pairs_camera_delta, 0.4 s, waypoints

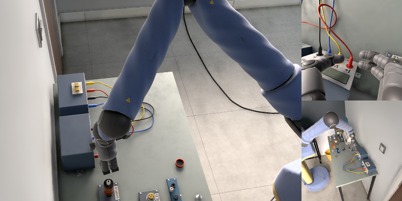R -165 190 1380, -13 39 91, 32 89 -33, 37, tips 0 -31 160, 15 29 160, -15 29 160. Base. Camera 1248, 6 -63 -77

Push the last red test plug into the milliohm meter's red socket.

position x=+26 y=-34 z=-36 rotation rx=-10.6 ry=+0.1 rz=-0.9 grip=-1 thumb thumb_x=+0 thumb_y=+1 thumb_z=-1 index index_x=+0 index_y=+0 index_z=+0 middle middle_x=+0 middle_y=-1 middle_z=+0
